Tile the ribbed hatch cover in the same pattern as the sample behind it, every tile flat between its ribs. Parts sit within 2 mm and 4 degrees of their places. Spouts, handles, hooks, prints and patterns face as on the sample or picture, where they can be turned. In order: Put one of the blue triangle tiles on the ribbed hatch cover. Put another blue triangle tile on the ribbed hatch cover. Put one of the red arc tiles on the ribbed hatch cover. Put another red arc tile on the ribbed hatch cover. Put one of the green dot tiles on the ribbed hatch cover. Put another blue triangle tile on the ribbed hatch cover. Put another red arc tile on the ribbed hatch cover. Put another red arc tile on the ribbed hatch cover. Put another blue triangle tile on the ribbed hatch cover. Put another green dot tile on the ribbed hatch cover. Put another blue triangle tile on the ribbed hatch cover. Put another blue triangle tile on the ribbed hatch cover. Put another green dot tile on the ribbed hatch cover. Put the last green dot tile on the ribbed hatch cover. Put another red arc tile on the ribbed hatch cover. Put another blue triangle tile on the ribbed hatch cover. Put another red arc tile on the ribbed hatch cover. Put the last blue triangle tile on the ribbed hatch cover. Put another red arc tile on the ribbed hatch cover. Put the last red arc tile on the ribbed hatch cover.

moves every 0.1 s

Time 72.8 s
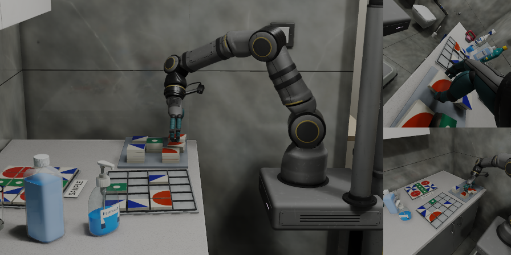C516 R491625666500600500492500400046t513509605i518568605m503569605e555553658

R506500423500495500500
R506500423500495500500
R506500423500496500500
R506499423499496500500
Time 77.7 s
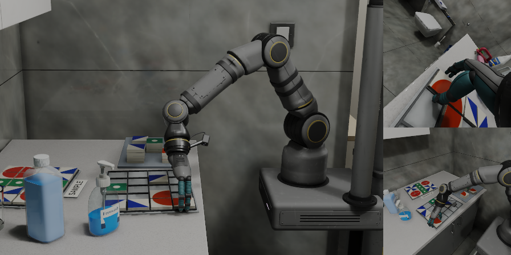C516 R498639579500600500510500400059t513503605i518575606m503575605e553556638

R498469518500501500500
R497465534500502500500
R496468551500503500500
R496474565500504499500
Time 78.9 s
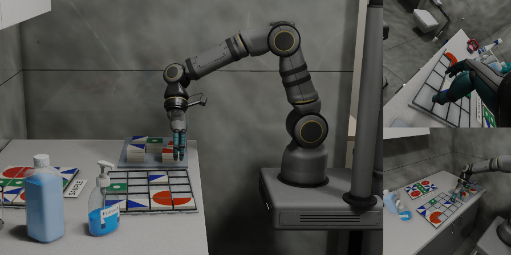C516 R494625632500600500499500400059t513503605i518575606m503575605e564550652

R494500580500504499500
R494500580501504499500
R494501580501505499500
R495503580501505500500
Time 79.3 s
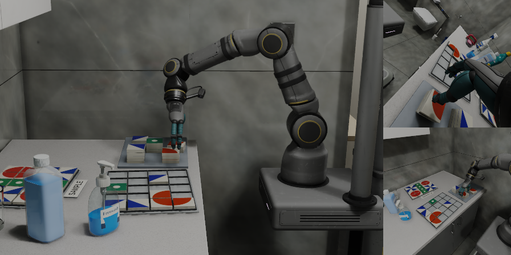C516 R492625656500600500495500400060t513503605i518575606m503575605e558552655

R495506579500505500500
R495508576500504500500
R496509565500503500500
R497509548
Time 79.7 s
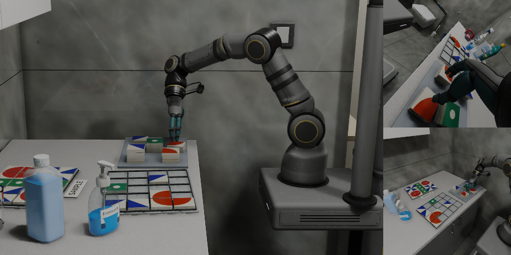C516 R491627676500600499490499400060t513503605i518575606m503575605e551557663

R498508530501502500500
R499505516
hold
hold
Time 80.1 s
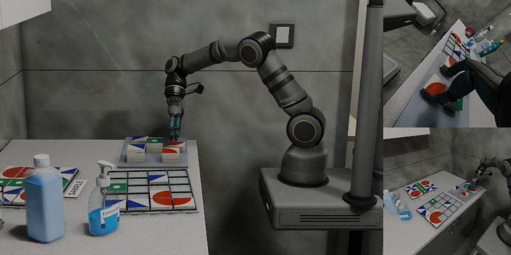C516 R490629686500600500489500401060t513503605i518575606m503575605e548559666

R500500501500500500500
hold
hold
R500512499
R499523499500501500500
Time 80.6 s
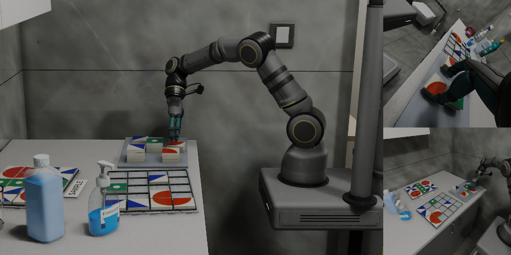C516 R490629687500600500488500401060t513503605i518575606m503575605e548559666

R500526499
R500520499
R500511500
hold
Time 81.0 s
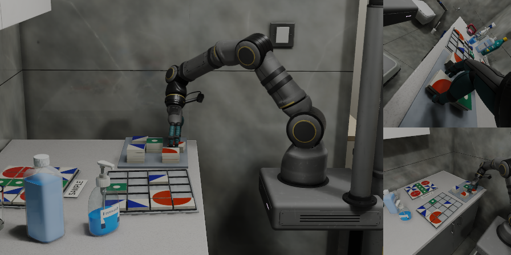C516 R490636686500600500488500401060t513503605i518575606m503575605e546561666

hold
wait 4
R500499499
hold
R500500499
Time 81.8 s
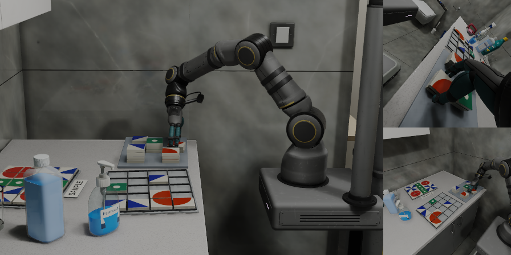C516 R490636686500600500488500401060t513503605i518575606m503575605e546561666

hold
hold
Rt500504500i500496500m500495500
hold
Rt500505500i500496500m500495500
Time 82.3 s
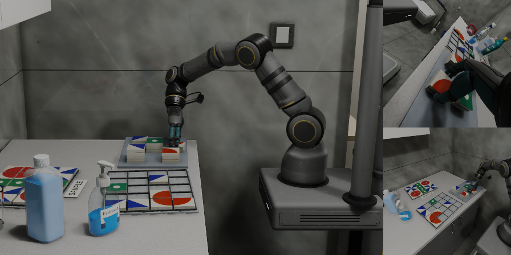C516 R490637686500600500488500401053t513506605i518572606m503571605e546561666

Rt500504500i500496500m500495500
Rt500504500i500496500
Rt500499500i500499500m501500500
Rt500504500i500499500m500499500
Rt500509500i500496500m500498500
Rt500512499i500494499m500497499
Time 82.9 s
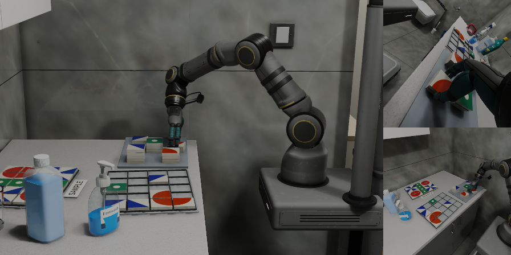C516 R490637686500600500488500401047t513509605i518569606m503569605e546561666

Rt500510499m500496499
R500492500t500511499i500493499m500495499
R500480500
R498469496500502500500t501511499
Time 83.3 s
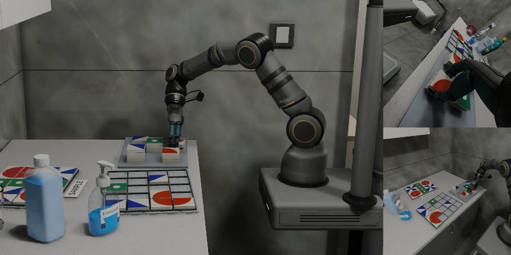C516 R490634686500600500488500401047t513510605i518569605m503569605e546560666

R494466490500505500500
R488468479500511500500
R481474466500519500500
R475481454500525500500
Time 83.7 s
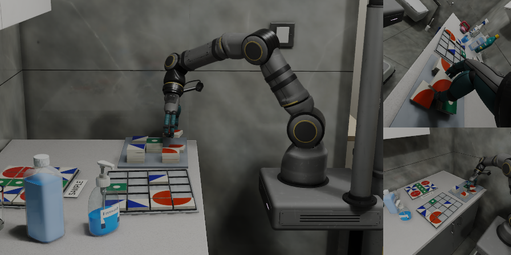C516 R488626681500600500479500402047t513510605i518569605m503569605e550557663

R470487445500531500500
R468492440499533500500
R466496437499535501500
R466498436499535501500
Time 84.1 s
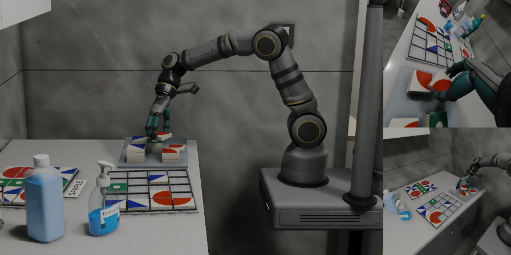C516 R477623662501600500445501416047t513510605i518569605m503569605e556553657

R466500436500536501500
R466503436500536501500
R465508436500536501500
R465513436500536501500e494504471
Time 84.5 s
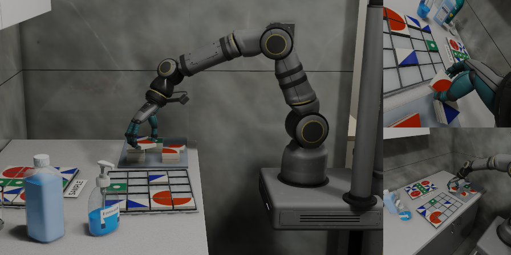C516 R467624643501600501419501442047t513510605i518569605m503569605e560551651

R465519436500536501500e487509464
R465522436500535501500
R466524438500534501500
R471523447500529502500
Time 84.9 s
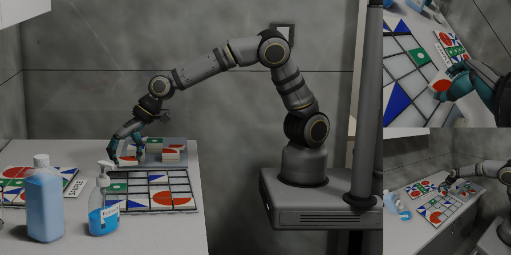C516 R457630625502600500403502475047t513510605i518569605m503569605e555555639

R478522460500522502500
R486517475500514502500
hold
R497505495
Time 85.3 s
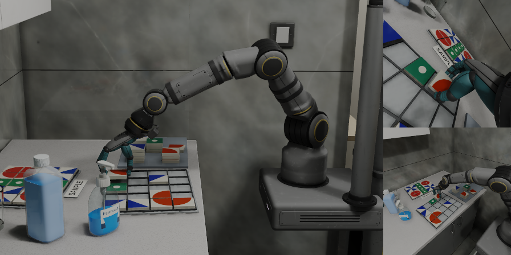C516 R453635616500600500401500490047t513510605i518569605m503569605e551560629

hold
hold
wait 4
R500500502
hold
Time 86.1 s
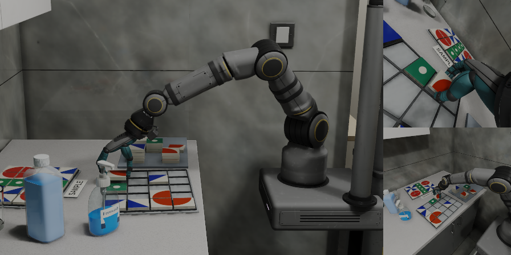C516 R453636616500600500400500490047t513510605i518569605m503569605e551560628

hold
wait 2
R501504501
R501509501500499500500
R502512501
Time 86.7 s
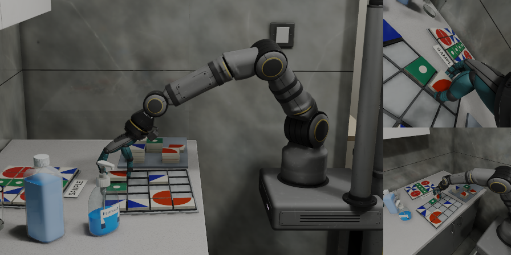C516 R453637616500600500400500490047t513510605i518569605m503569605e551560628

R501511501
hold
hold
hold
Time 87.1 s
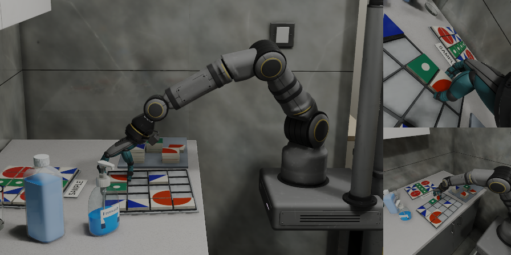C516 R453639616499600500401499489046t513510605i518569605m503568605e550561628

R500502501500500499500
hold
hold
R500500501500500500500
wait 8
Rt500505500i500497500m500498500
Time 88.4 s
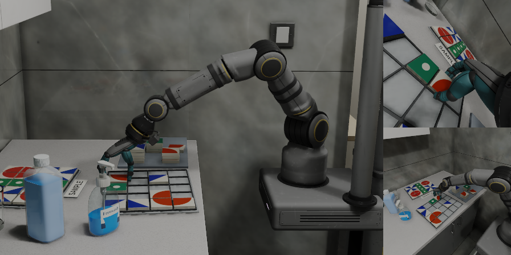C516 R453639616499600500401499489046t513510605i518569605m503568605e550561628

Rt500499500i500501500m500501500
hold
Rt500499500i500502500m500502500
Rt500498500i500502500m500502500
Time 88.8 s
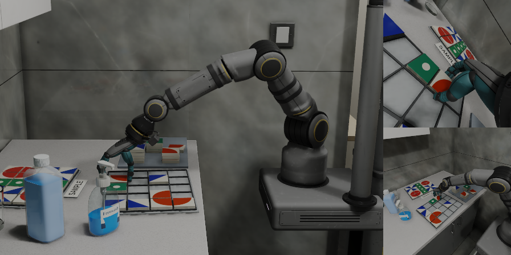C516 R453639616499600500401499489050t513508605i518570605m503570605e550561628

Rt500497500i500503500m500503500
Rt500496500i500504500m500504500
hold
hold
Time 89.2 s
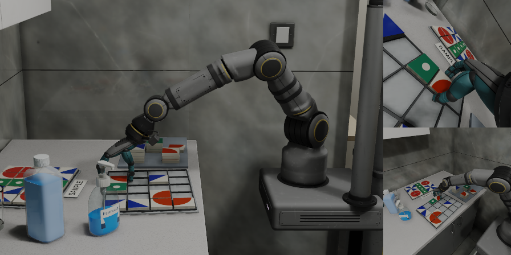C516 R453639616499600500401499489056t513505605i518574605m503574605e550561628

hold
hold
R500482504500500499500
R501465510500501499500
R504454523m500501501
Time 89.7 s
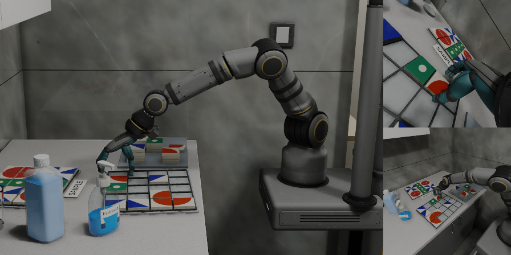C516 R453636617500600500401500489059t513504605i518575605m503575605e551560629

R507456539500502500500
R510466554500503500500
R512476566500504500500
R513487572500504500500
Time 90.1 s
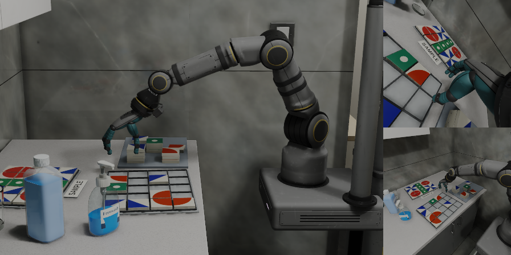C516 R456624633500600500400500493059t513504605i518575605m503576606e556555636

R514496574500504500500
R513503573500504499500
R512507568500504499500
R510509554
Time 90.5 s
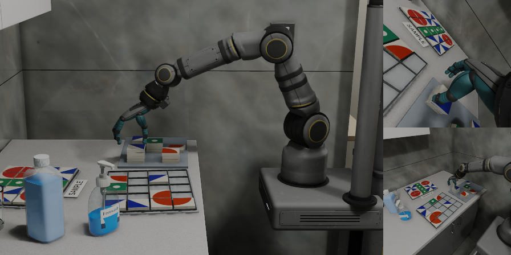C516 R460624654500600500400500497059t513504605i518575605m503576606e558552644

R507509538500503500500
R504507522
hold
hold
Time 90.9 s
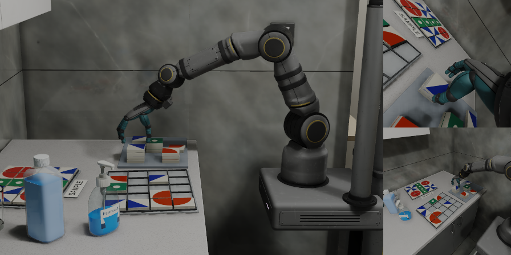C516 R461626661500600500400500499059t513504605i518575605m503576606e558552647

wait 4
R500500500
R499500499
hold
hold
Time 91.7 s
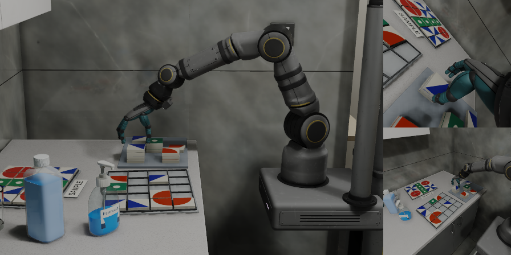C516 R461626661500600500400500499059t513504605i518575605m503576606e558552647

R500500500
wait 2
R500507501
R500514501
R500516501
R500514500
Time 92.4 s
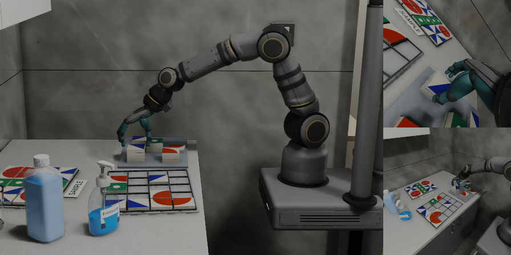C516 R461629661500600500400500499059t513504605i518575605m503576606e557552647

hold
R500504500
hold
hold
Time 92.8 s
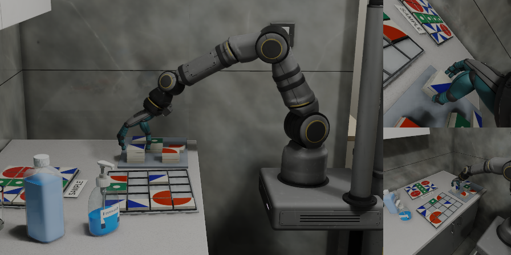C516 R461631661500600500400500499059t513504605i518575605m503576606e556553647

hold
Rt500504500i499494500m500495500
hold
Ri500494500m500495500
Rt499503500i500496500m500495500
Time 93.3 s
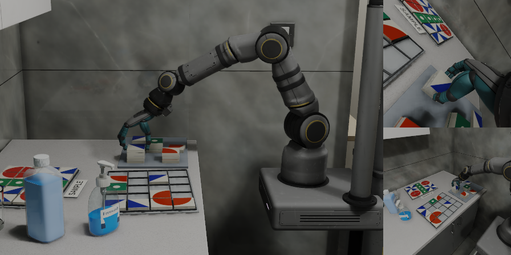C516 R461631661500600500400500499051t513507605i518569605m503571606e556553647

Rt499504500
Rt500501500i500499500m500500499
Rt501505500i500497500m500499499
Rt501510499i500494499m500498499
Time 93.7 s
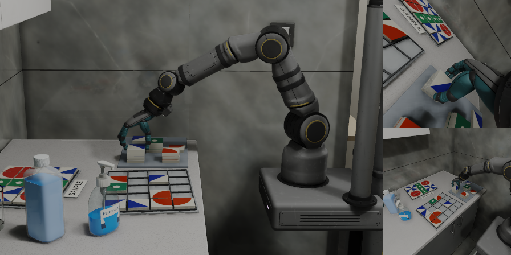C516 R461631661500600500400500499048t513508605i518568605m503569605e556553647

R501496499t501511499i500493499m500497499
R503488496t501511499i500492499m500495499
R508483488500499500500i500491499
R515481476500497500500m500495500
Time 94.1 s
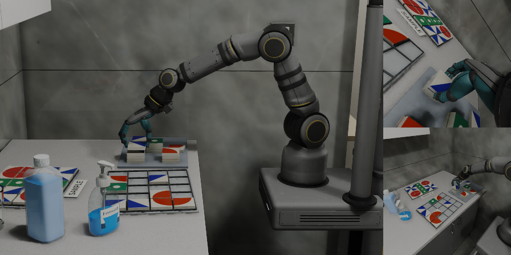C516 R462628659500600500400500498047t513508605i518567605m503568605e558552647

R524486462500496500500t500511499
R531492450500495500500
R535503444500495500500
R535514442500495500500
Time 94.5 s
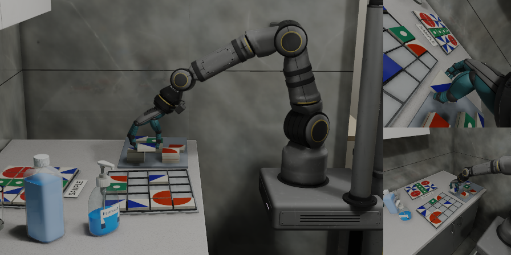C516 R471626645500600500400500494047t513508604i518567605m503568605e568549647

R531524449
R523529462500497499500
R515526476
R508518488
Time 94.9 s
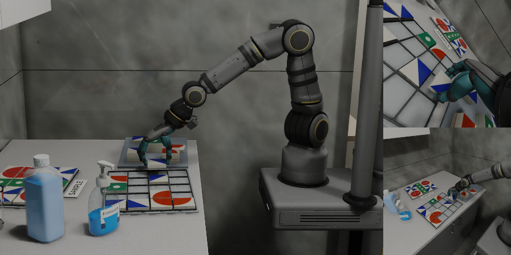C516 R478634634500600501400500491047t513508604i518567605m503568605e571548646

R504509495499499500500
hold
hold
hold
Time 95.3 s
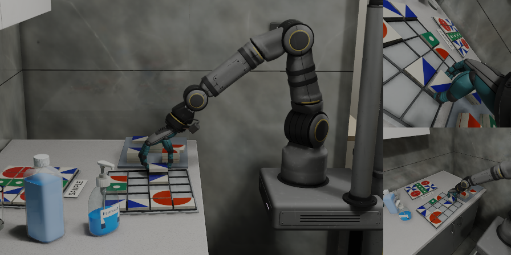C516 R479636633500600500400500490047t513508604i518567605m503568605e571548646

hold
R500504500
R500509501500501500500
R500511501
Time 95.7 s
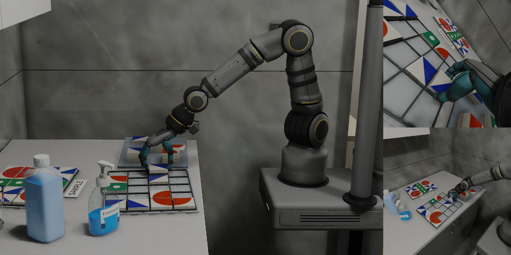C516 R479637633500600500400500491047t513508604i518567605m503568605e570548646

R499510501
R499507500
hold
hold
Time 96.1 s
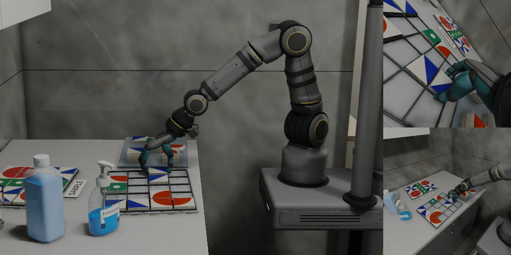C516 R479639633500600500400500491046t513508604i518567605m503567605e569548645

hold
hold
R499500501500500500500
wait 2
Rt502512500i499493500m500497500
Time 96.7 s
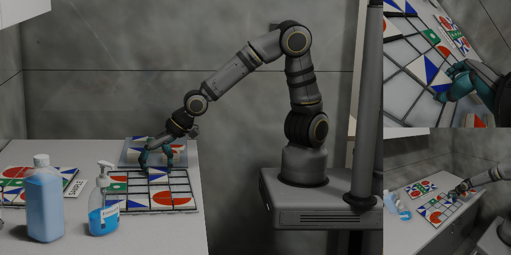C516 R478639633499600500400499491047t513508604i518566605m503567605e569549645

Rt501507500i499496500m500498500
R500499500t500501500i500499500m500499500
Rt499499500i501500500m500501500
Rt499498500i501501500
